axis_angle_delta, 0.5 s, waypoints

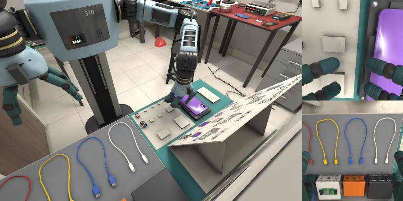R 463 -198 1046, 0 0 -100, 0 100 0, 112, tips 19 -66 131, 19 66 131, -19 66 131, -19 -66 131. L 493 226 801, 1 -2 -100, -4 100 -2, 28, tips 19 22 109, 19 -23 110, -19 -23 110, -19 22 110. Base. Camera 809 -123 1297, -59 37 -71, 56 83 -3

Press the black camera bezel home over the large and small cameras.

right position: 0.0 -0.1 0.0; rotation: 0.65 -0.76 0.03 0.1
left position: -0.1 -15.0 -0.7; rotation: -0.57 -0.37 0.73 5.4; gripper: 1.6; thumb: 0.0 -0.6 -0.2; index: 0.0 0.6 -0.3; middle: 0.0 0.7 -0.3; ring: 0.0 -0.7 -0.3
base: 0.0 0.0 0.0
